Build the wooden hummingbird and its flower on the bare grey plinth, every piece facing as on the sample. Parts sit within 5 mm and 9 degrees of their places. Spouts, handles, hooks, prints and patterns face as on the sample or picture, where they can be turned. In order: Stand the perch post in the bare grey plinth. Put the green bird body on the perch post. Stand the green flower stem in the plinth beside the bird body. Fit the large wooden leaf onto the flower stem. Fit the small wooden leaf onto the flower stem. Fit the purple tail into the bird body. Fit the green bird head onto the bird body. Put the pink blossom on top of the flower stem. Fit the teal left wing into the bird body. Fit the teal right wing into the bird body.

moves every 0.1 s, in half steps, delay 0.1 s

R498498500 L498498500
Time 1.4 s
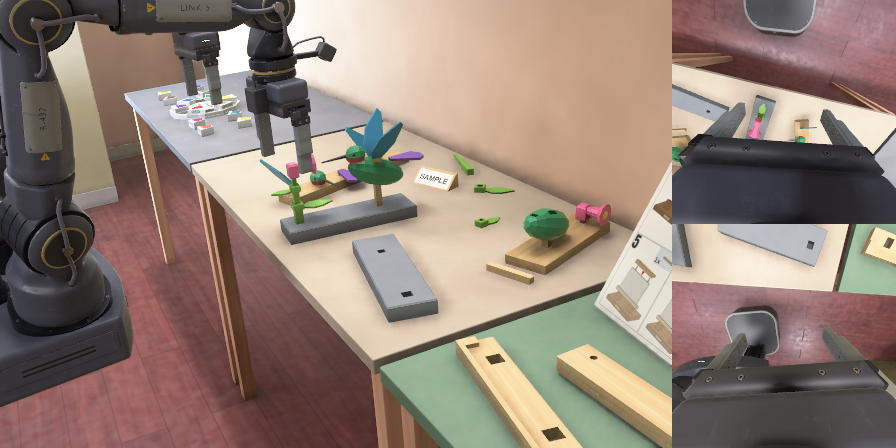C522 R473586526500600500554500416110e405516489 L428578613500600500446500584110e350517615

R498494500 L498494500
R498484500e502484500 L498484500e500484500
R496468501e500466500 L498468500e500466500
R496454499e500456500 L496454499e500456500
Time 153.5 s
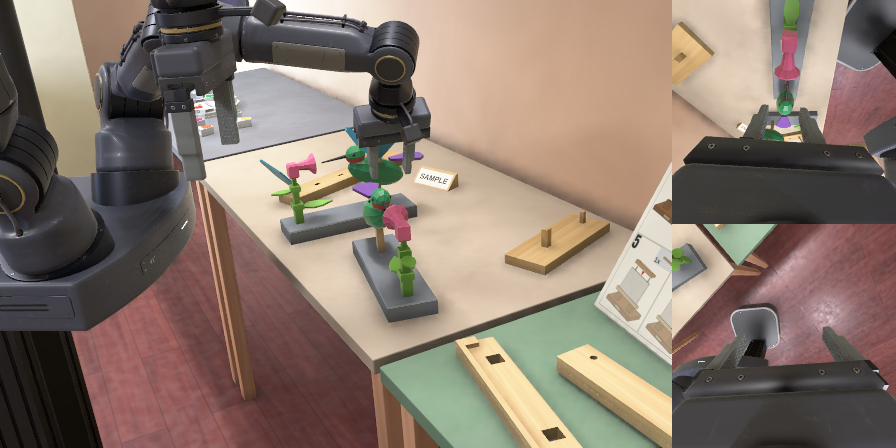C522 R462558449500600500484500401110e386487466 L512598549496591541401501486044e438528530

L480484617489516495500e476434531
L482488617489518495500e482434539
L481492613489518493500e489438547
L482494617487518493500e494436558
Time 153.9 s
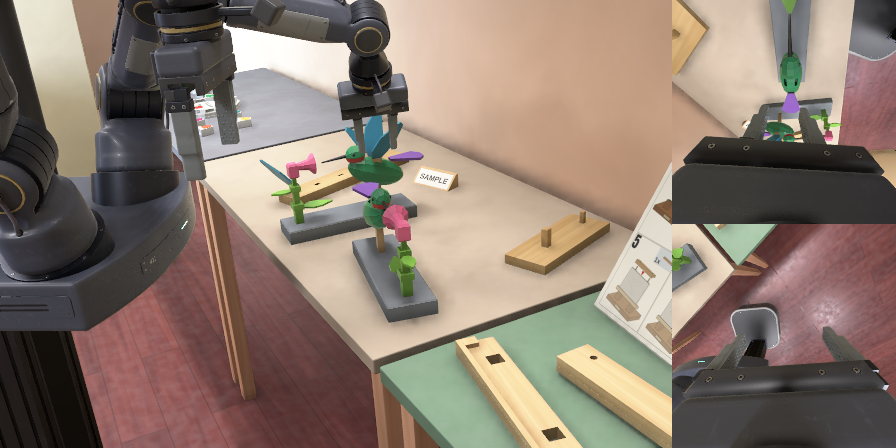C522 R462558449500600500484500401110e386487466 L508596573504594533400505499044e433514538

L483496615488520491500
L482496617488522491500
L483498615488522491500
L483500613488522489500
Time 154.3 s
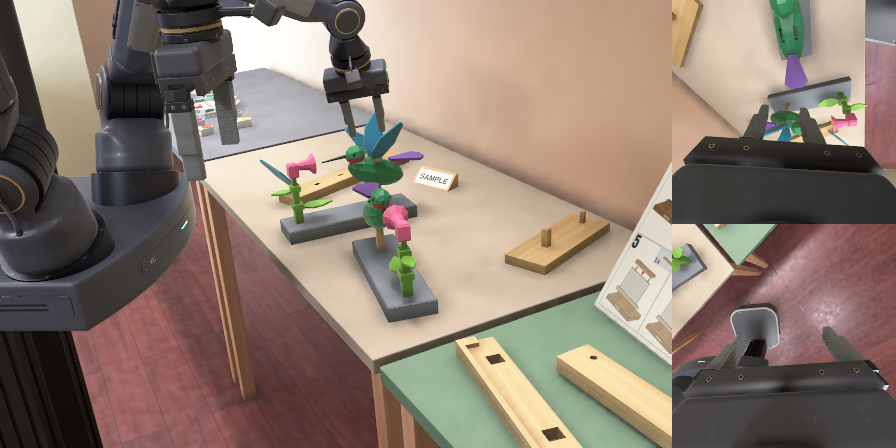C522 R462558449500600500484500401110e386487466 L505595597514596523402511513044e434500556

L483502613490522489500
L483502615491522487500
L485504614491522487500
L484506616489524487500
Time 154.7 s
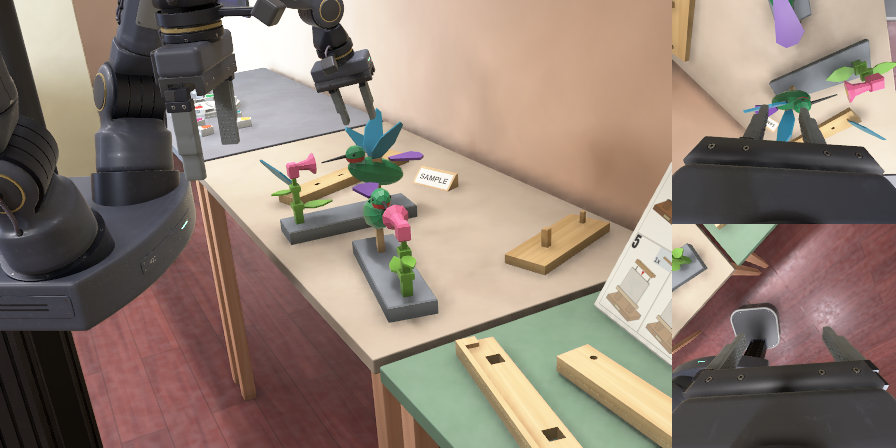C522 R462558449500600500484500401110e386487466 L502596620525596512406521528044e434491583

L485508614491524486500
L485506612493522486500
L483506611493522486500
L484508609494522484500e496518592
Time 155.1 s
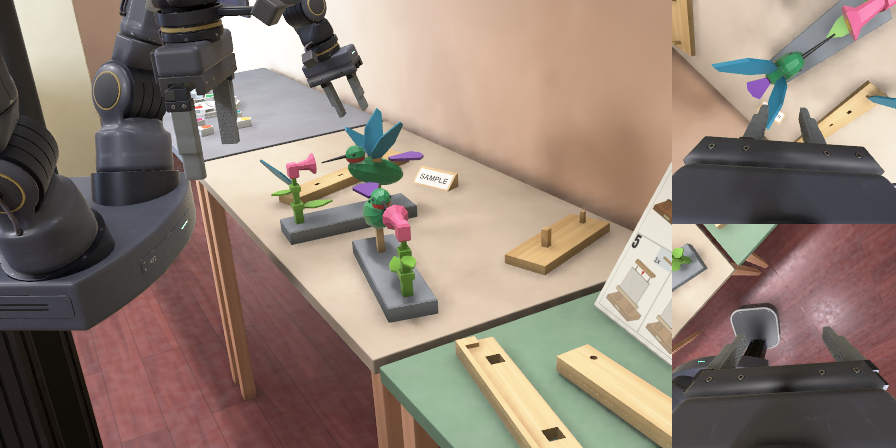C522 R462558449500600500484500401110e386487466 L499598644536593501415533541044e430490611

L483512611494520484500e510526577
L484514616494520484500e522536571
L484516616496520485500e530544571
L483520615496520483500e532552572
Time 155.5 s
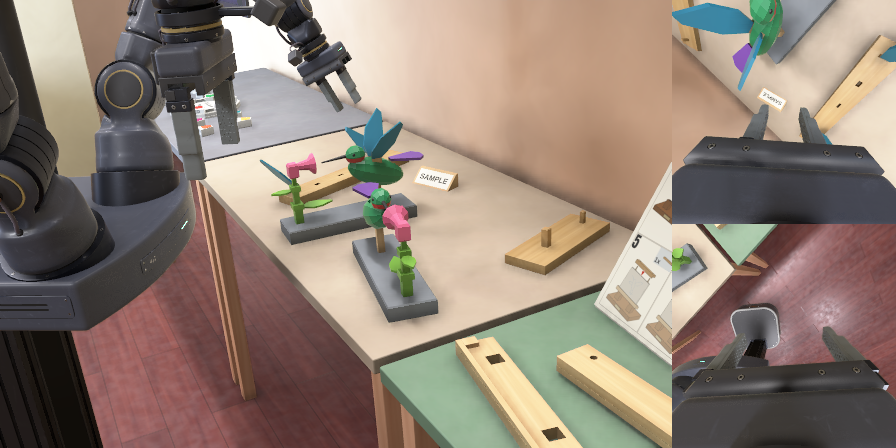C522 R462558449500600500484500401110e386487466 L497601667546588490426544551044e434497626

L483522615496518483500
L485524614497516485500
L487526612497514485500
L488534610497514485500
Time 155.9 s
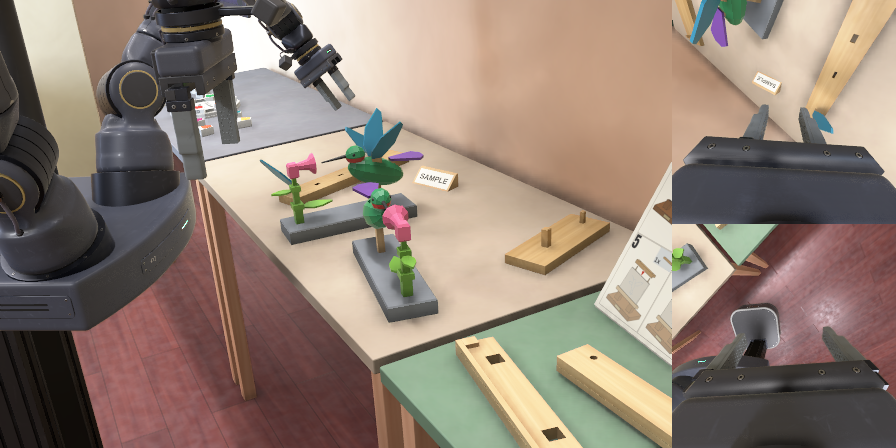C522 R462558449500600500484500401110e386488466 L494606691554582482438553558044e440512643

L491540607499512487500
L495548599500508490500
L503562583499504494500
L513572559501502496500
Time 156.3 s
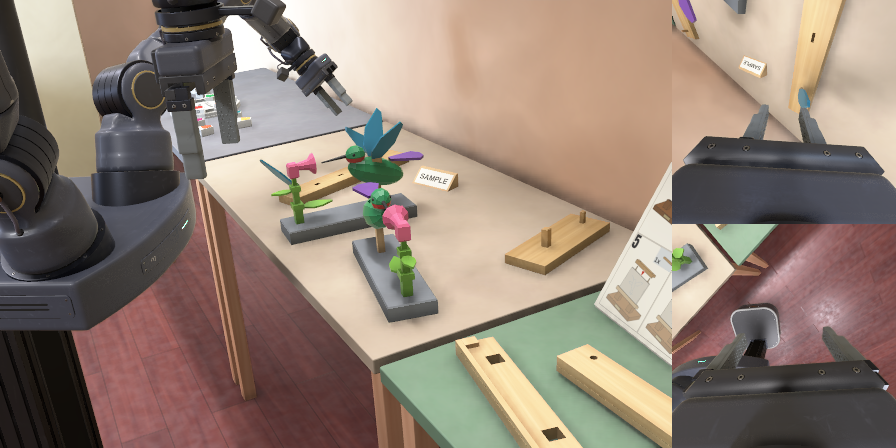C522 R462558449500600500484500401110e386488466 L494617712558578476447558561044e441534659

L527570525
L533560500
L529540491
L521526491
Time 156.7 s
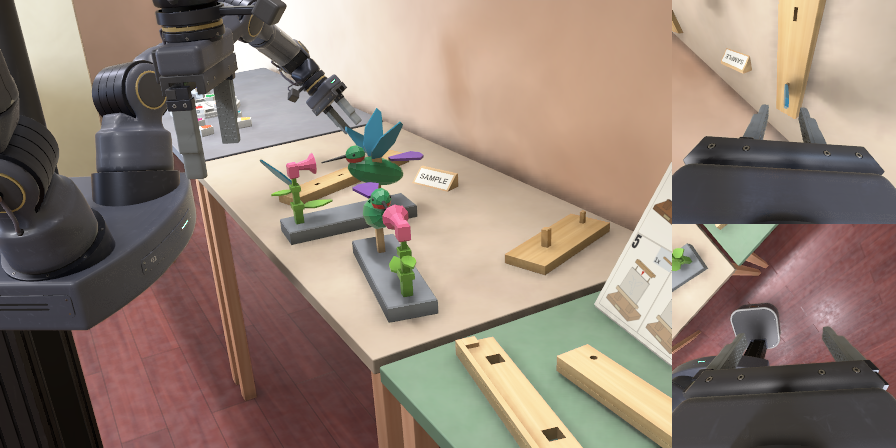C522 R462558449500600500484500401110e386488466 L500630715558578476448558562044e443547663

hold
hold
hold
hold
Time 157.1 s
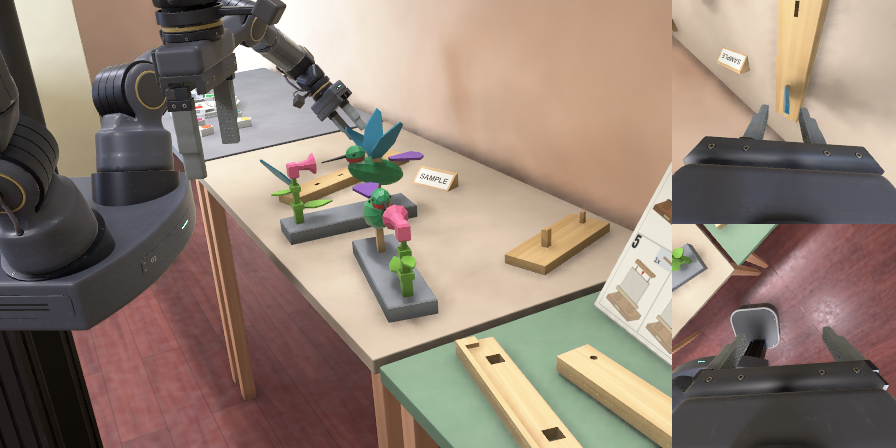C522 R462558449500600500484500401110e386488466 L501631714559578477447558562044e444548663

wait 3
L497498495
hold
L499496496
L499496498
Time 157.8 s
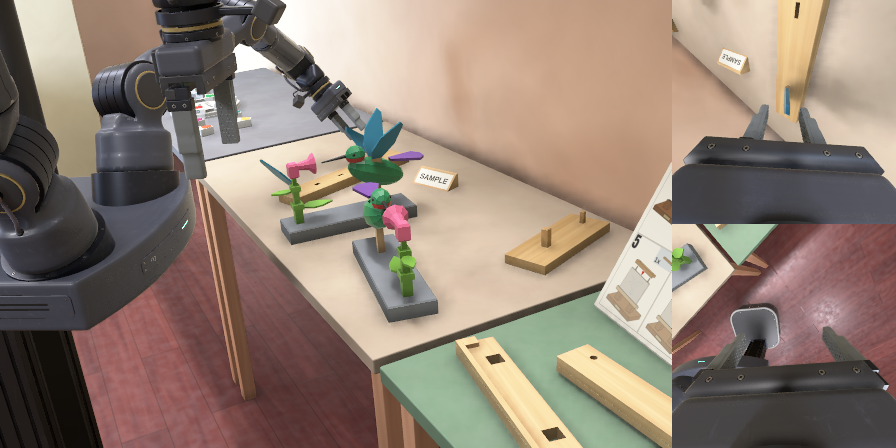C522 R462558449500600500484500401110e386488466 L501631714559578477447558562044e444548663

hold
hold
L500502498500500500485
L505510495
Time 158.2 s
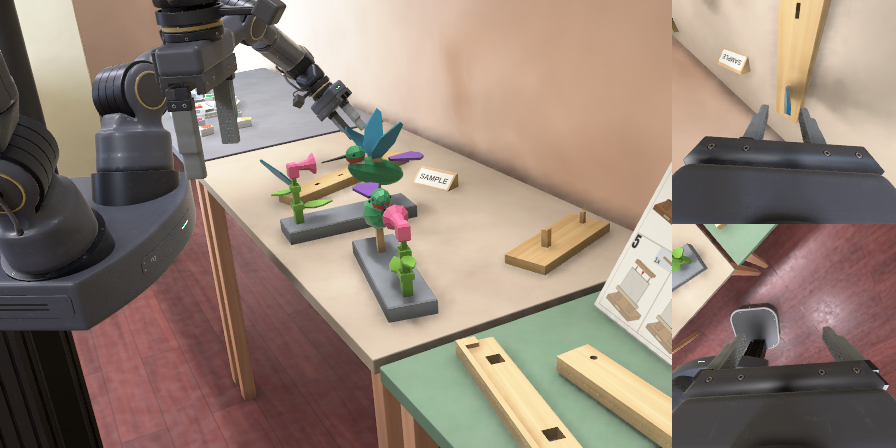C522 R462558449500600500484500401110e386488466 L501631714558578477447558562044e444548663

L510520492498500500500
L514526491
L515528489
L517524490
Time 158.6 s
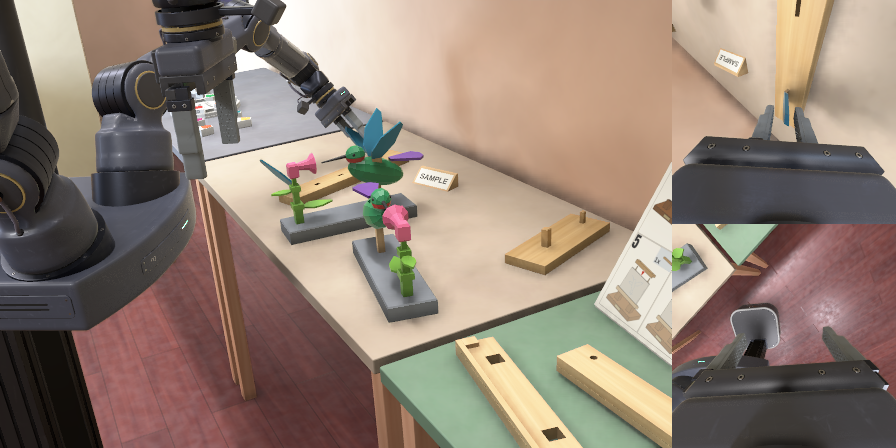C522 R462558449500600500484500401110e386488466 L504637712559577476447559561029e445552663

L514518491
L510512494
hold
hold
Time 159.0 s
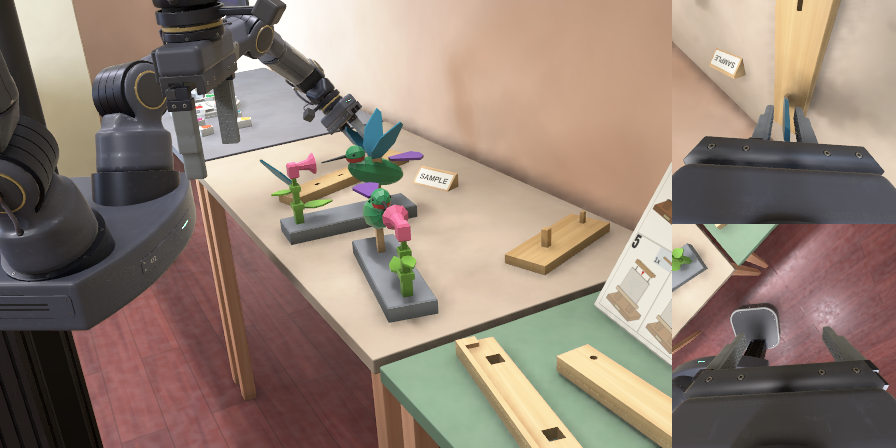C522 R462558449500600500484500401110e386488466 L507640711559577476447559561029e447555663

hold
hold
hold
L498498500500500500471
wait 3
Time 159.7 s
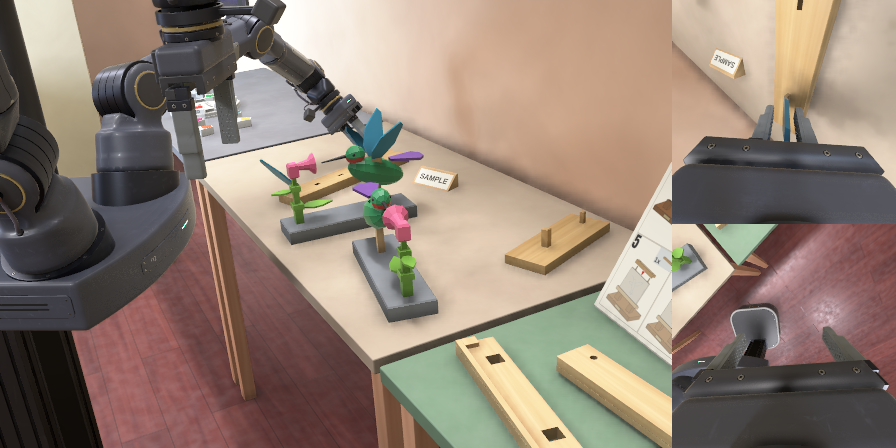C522 R462558449500600500484500401110e386488466 L507640711558577476447559561021e446555663

hold
hold
L499494498501500502500
L499488496505500505500
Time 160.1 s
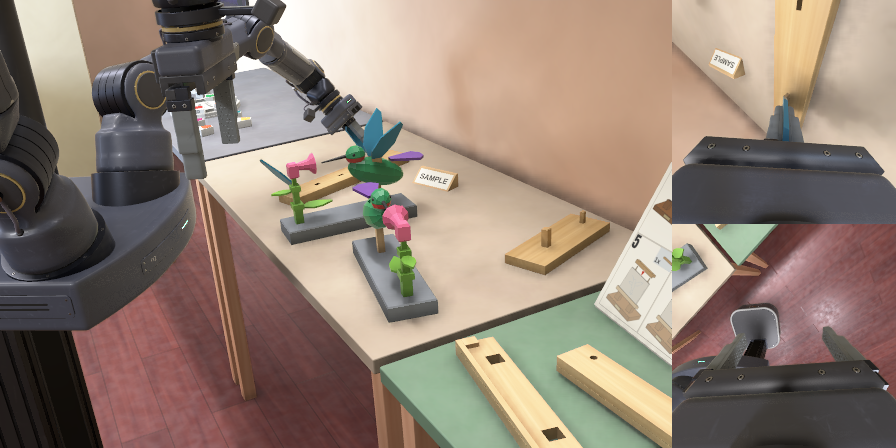C522 R462558449500600500484500401110e386488466 L507640711558578476447559561004e447555662

L501478496507500506500e516476485
L500466498e512474484
L499452498501500502500
L497442495
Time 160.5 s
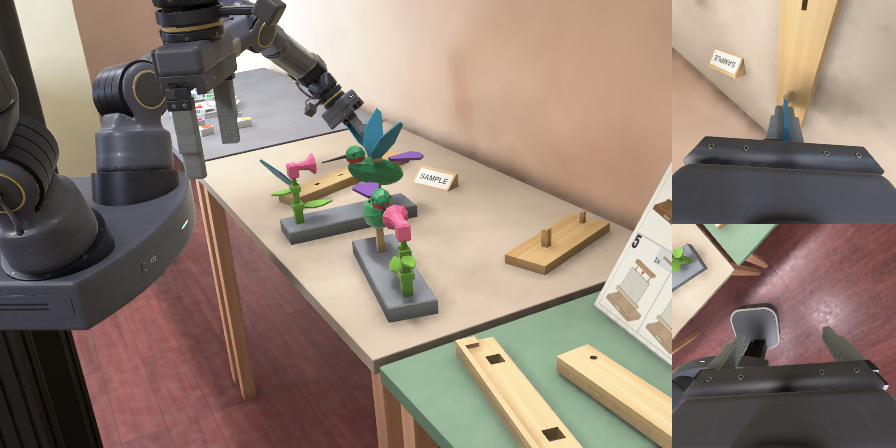C522 R462558449500600500484500401110e386487466 L507635711556580479445555563004e449549659

L499426487
L501410478
L503400462502504500500
L503400443505510503500
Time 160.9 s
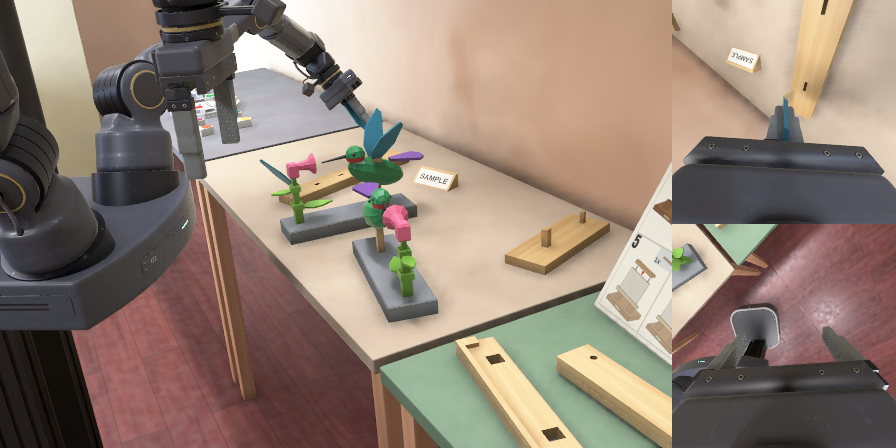C522 R462558449500600500484500401110e386487466 L507619708556580479445554563004e448534654

L501408428509518506500
L501416418514528510500
L501430412516538512500
L503436404518544512500e500438432
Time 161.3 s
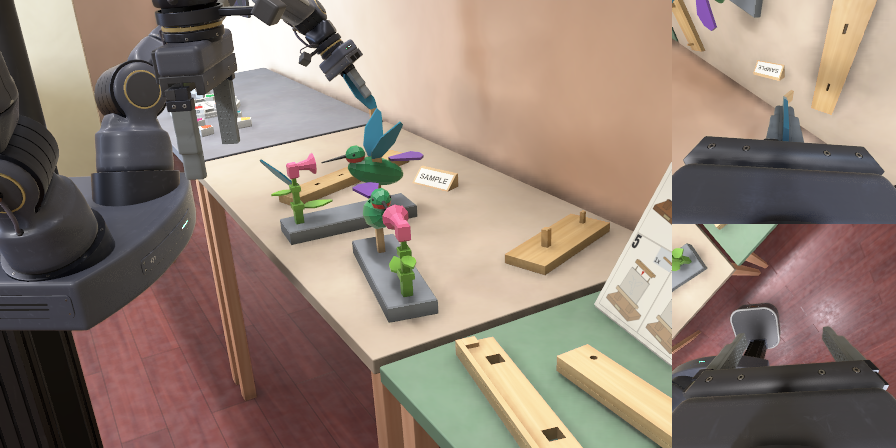C522 R462558449500600500484500401110e386487466 L508601693548585478453546575004e447516642

L503444402517548514500
L502452400515550514500
L501458402513552513500
L501464403511552513500
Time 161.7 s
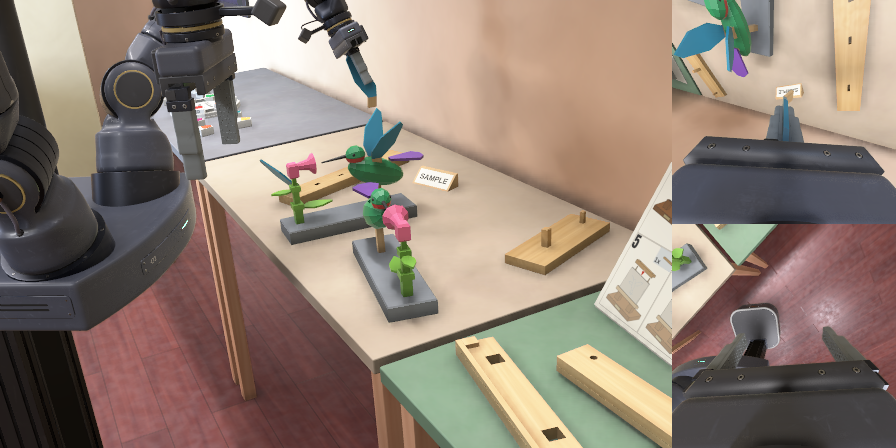C522 R462558449500600500484500401110e386488466 L509590673532591475478533592004e445506629

L503468404507552512500
L503472404505552512500
L500476407503552511500
L500480405502554511500
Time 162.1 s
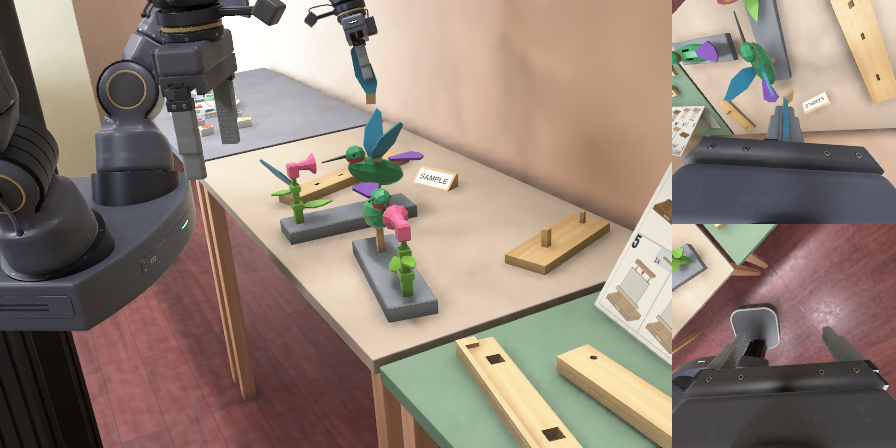C522 R462558449500600500484500401110e386488466 L509584653513595472512527596004e444502622

L501482403500554510500
L503486404495552511500
L503488404493552511500e524506469
L501492403491552510500e526508467
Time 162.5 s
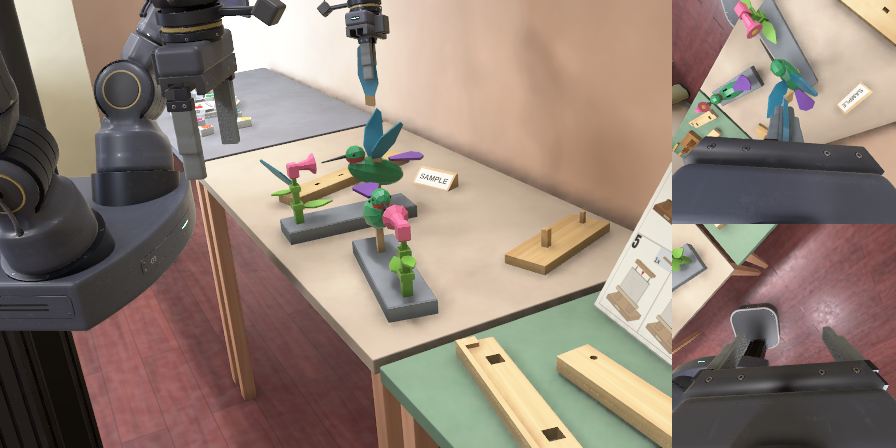C522 R462558449500600500484500401110e386487466 L510581633494595469545530584004e447502616

L502494398490552508500e528512470
L502498398486550509500e529516472
L503504394484550508500e534522471
L502510389482548508500e539526468
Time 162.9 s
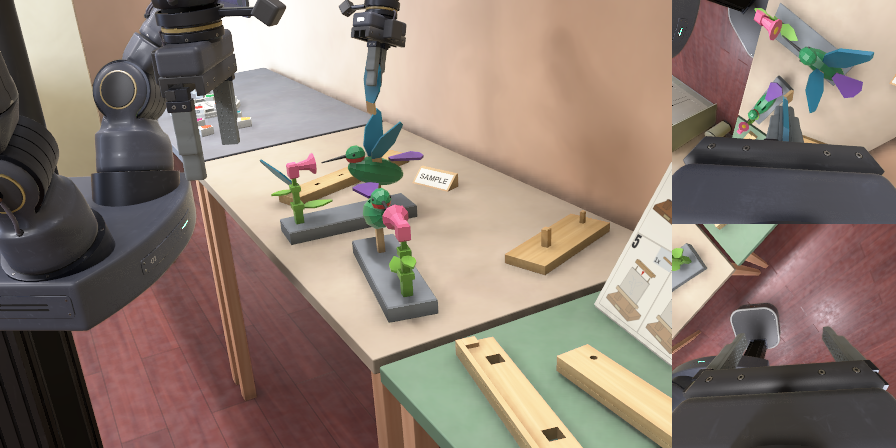C522 R462558449500600500484500401110e386487466 L511580612476591467570540559004e453505610

L502518387482546508500
L504526390480542506500
L504540396482534506500
L505556404485524504500
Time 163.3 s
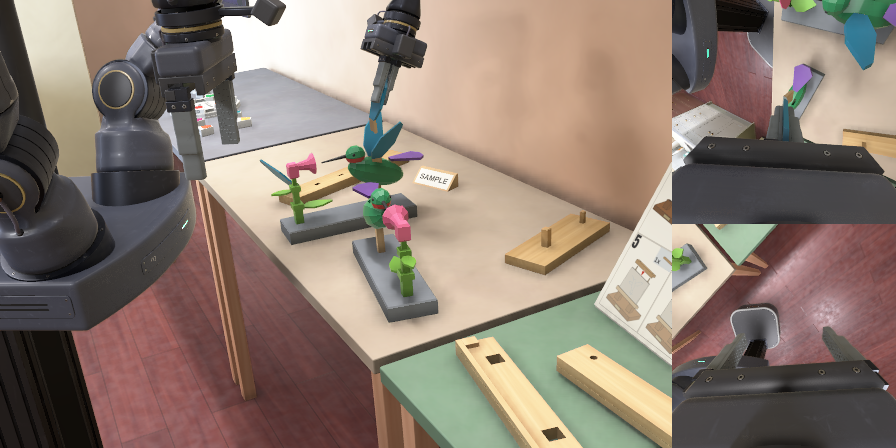C522 R462558449500600500484500401110e386487466 L512585588460585466582550528004e462512602

L504566423491514502500
L502570447
L501562471
L499544487
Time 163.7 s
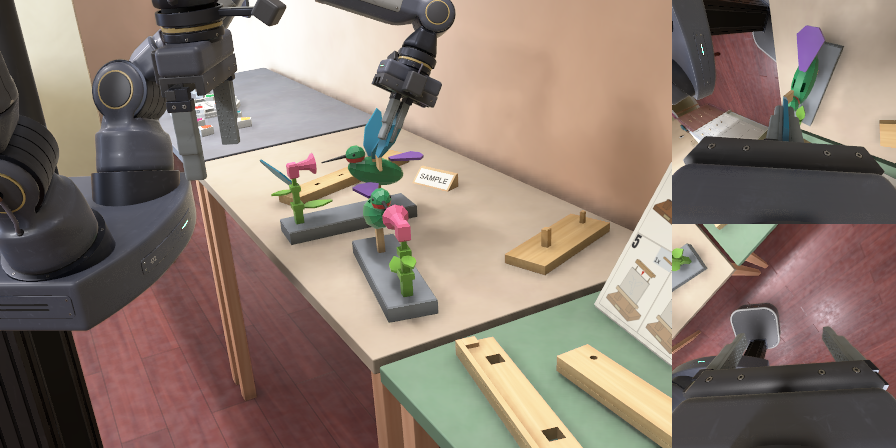C522 R462558449500600500484500401110e386487466 L513599574455582466583553518004e468519597

L499526498
hold
hold
hold
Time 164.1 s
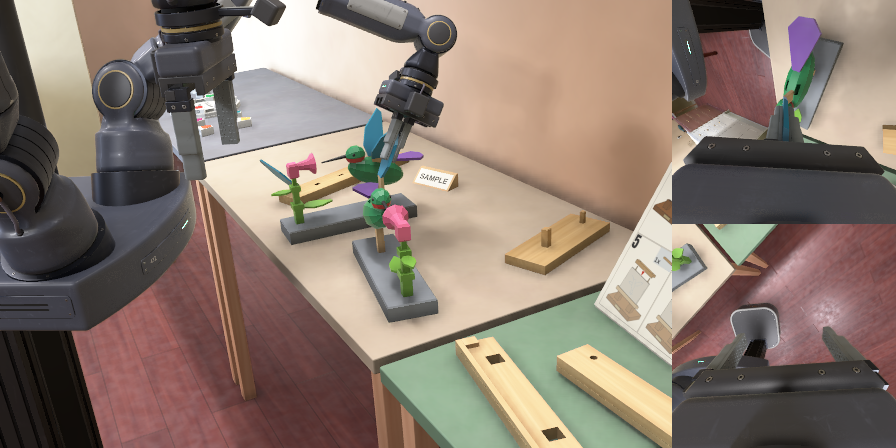C522 R462558449500600500484500401110e386487466 L513604573456583465583552518004e469520597

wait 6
L500500502
hold
L498500501
hold
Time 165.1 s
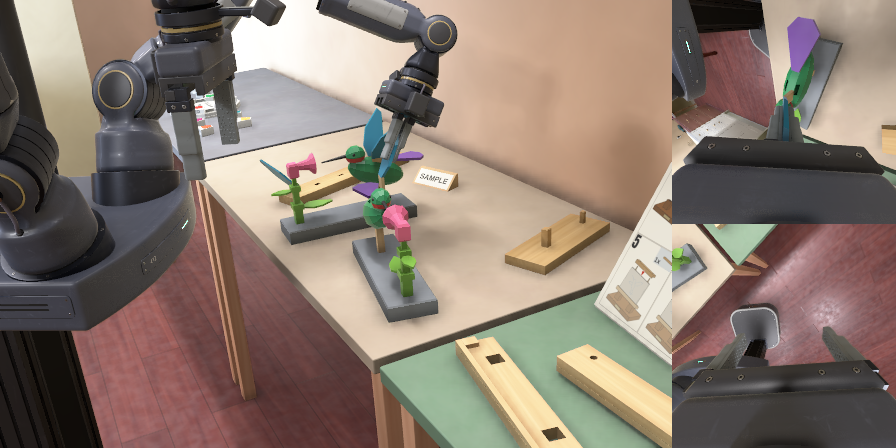C522 R462558449500600500484500401110e386487466 L513604573456583465583552518004e469520597

hold
L498504501
L498508501500502500500
L496512501
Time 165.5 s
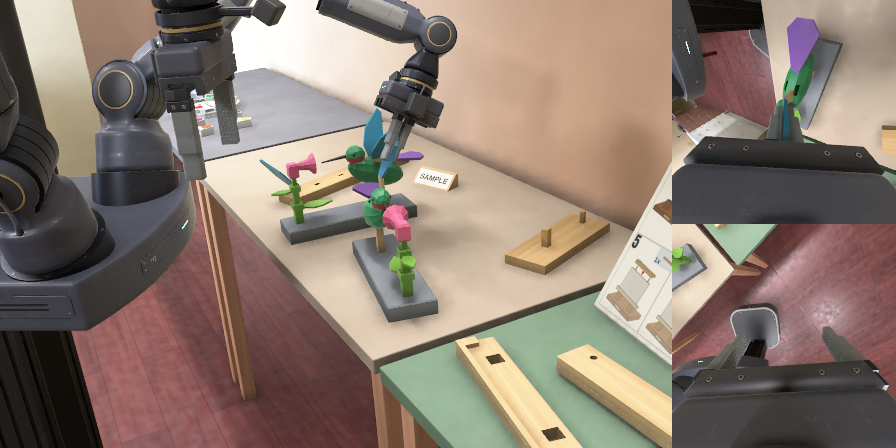C522 R462558449500600500484500401110e386487466 L513605573455583466583552518004e469521597

L496510501500502498500
L497510503500502498500e504504491
L500506502
L499506498
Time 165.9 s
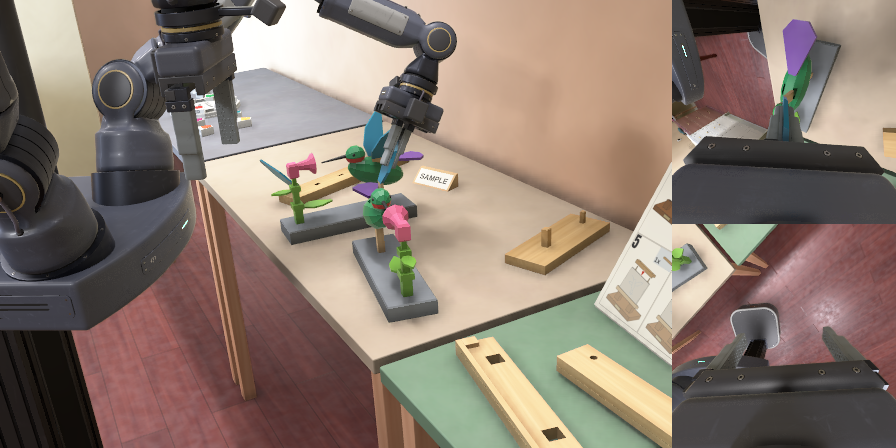C522 R462558449500600500484500401110e386487466 L513608573455583466584552517004e470521596

L497504497
L495502497
L495502497
L496504499
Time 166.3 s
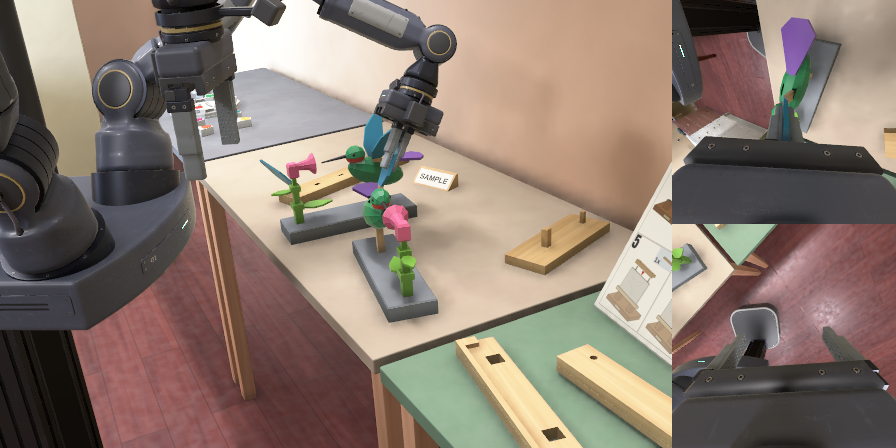C522 R462558449500600500484500401110e386487466 L512608573456583466584551517004e470521596

L498506501
L498508501
L500506502
L500506502
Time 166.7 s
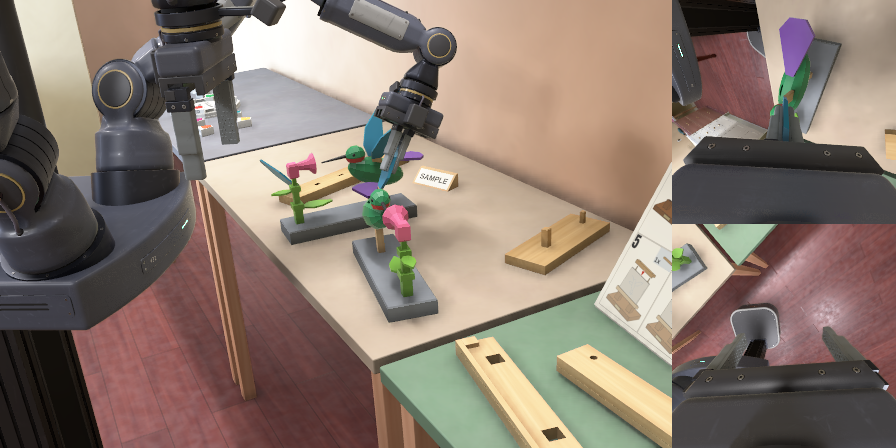C522 R462558449500600500484500401110e386487466 L512610573455583466584552517004e470522596

hold
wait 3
L497506503
L497508503502500500500
L499510506
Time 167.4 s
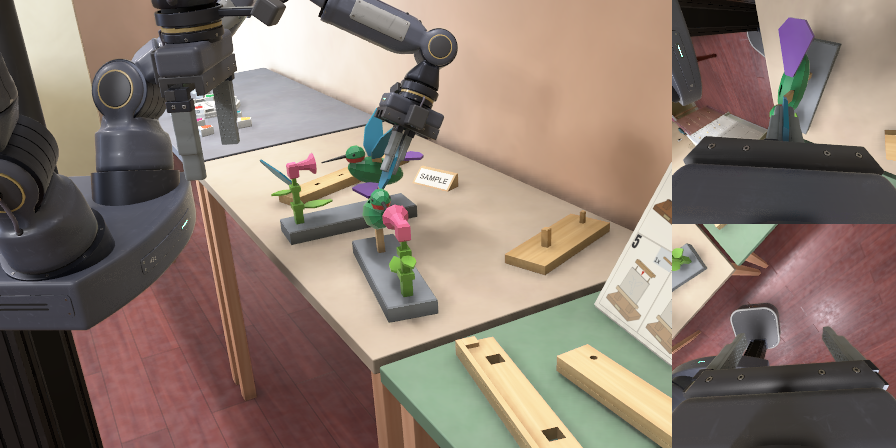C522 R462558449500600500484500401110e386487466 L513610573455583466584552517004e471523596

L499512506502500499500
hold
hold
hold
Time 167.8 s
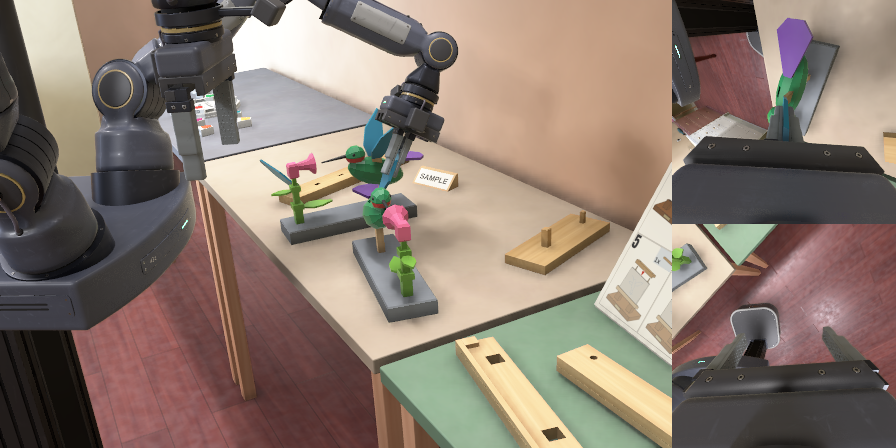C522 R462558449500600500484500401110e386487466 L513611573455583466584552517004e471523596

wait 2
L498506501
L498510500502502499500
L498516500
L498520501
L499518504
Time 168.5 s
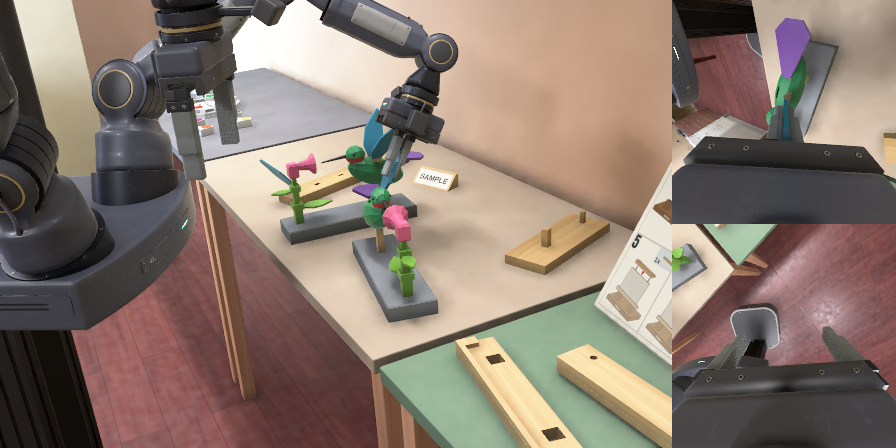C522 R462558449500600500484500401110e386487466 L513613573455583467584552517004e472525596

L499514504
L499510504502500499500
hold
L497510503502500499500
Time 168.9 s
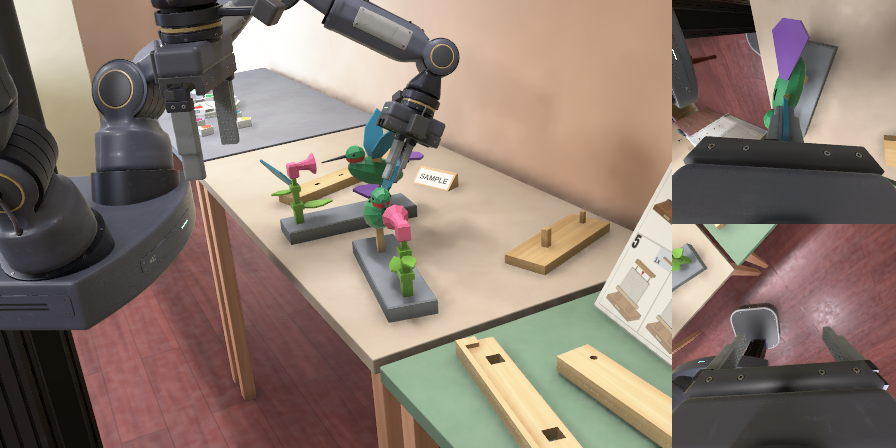C522 R462558449500600500484500401110e386487466 L513614573455583467584552517004e472525596

L497510503500500498500
L499508504498500500500
L499506504498500501500
L500504502498500501500
